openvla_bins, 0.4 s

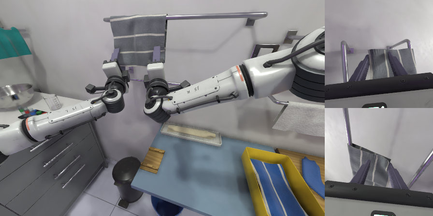R -16 -202 484, -2 -80 60, 11 60 79, 55. L -190 -223 545, -13 -78 61, -11 -60 -79, 57. Base. Head 0 32. Camera 576, 0 -85 -53

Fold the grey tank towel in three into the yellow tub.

127 135 128 128 128 128 2 127 135 127 128 128 128 30 128 128 128 128 128
